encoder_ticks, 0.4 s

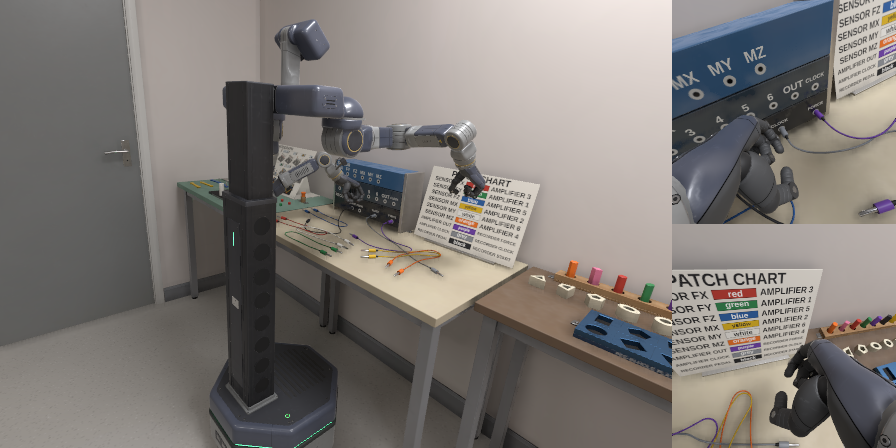R joints -1 91 83 104 -58 -102 -52, 419 -439 248, 10 42 -90, 80 -57 -17, 12, tips 17 28 106, 17 66 108, 7 44 74, -10 40 66, -21 39 59. L joints 57 17 -78 118 23 -77 31, 425 49 108, -5 -40 -91, -99 13 0, 10, tips 18 -29 106, 18 -65 107, 6 -43 74, -10 -40 66, -22 -39 60. Torso joints 614. Base. Camera -670 -1013 496, 65 70 -30, 74 -67 6
2037,3085,2997,3226,1388,888,1458,12,17,28,106,17,66,108,7,44,74,-10,40,66,-21,39,59,2699,2238,1162,3388,2308,1172,2405,10,18,-29,106,18,-65,107,6,-43,74,-10,-40,66,-22,-39,60,614,0,0,2048

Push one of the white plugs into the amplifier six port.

2045,3087,2997,3230,1387,880,1449,12,17,28,107,17,66,108,7,44,73,-10,40,65,-21,39,59,2704,2231,1155,3398,2298,1167,2405,10,18,-29,106,18,-66,108,6,-43,74,-10,-40,66,-21,-39,60,614,-14,-9,2048
